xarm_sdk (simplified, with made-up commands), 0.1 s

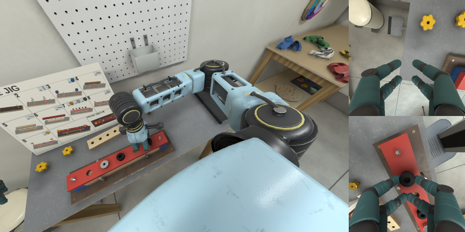R 342 -78 102, 0 0 -100, -85 53 0, 23, tips 19 -19 130, 19 20 131, -19 6 126, -19 -5 126. L 464 372 121, 0 0 -100, -5 -100 0, 20, tips 19 18 131, 19 -18 131, -19 -18 131, -19 18 131. Base. Camera 108 -45 577, 43 -37 -82, -64 -76 0
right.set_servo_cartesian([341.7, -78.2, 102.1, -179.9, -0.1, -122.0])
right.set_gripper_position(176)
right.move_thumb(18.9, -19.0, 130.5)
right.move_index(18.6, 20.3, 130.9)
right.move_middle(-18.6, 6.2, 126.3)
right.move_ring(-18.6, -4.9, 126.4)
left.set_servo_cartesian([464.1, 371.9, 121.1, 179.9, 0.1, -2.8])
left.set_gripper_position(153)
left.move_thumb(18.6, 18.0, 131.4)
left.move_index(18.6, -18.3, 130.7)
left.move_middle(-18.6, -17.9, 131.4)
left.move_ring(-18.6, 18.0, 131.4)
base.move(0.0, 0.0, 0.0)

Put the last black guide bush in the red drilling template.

right.set_servo_cartesian([342.0, -78.2, 97.8, -179.9, -0.1, -122.0])
right.set_gripper_position(66)
right.move_thumb(18.9, -2.0, 124.5)
right.move_index(18.6, -6.6, 118.9)
right.move_middle(-18.6, -5.2, 120.3)
right.move_ring(-18.6, 6.3, 120.0)
left.set_servo_cartesian([464.0, 372.0, 121.1, 179.9, 0.1, -2.8])
left.set_gripper_position(155)
left.move_thumb(18.6, 18.2, 131.7)
left.move_index(18.6, -19.1, 130.8)
left.move_middle(-18.6, -17.8, 131.5)
left.move_ring(-18.6, 17.6, 131.6)
base.move(0.1, 0.0, 0.0)
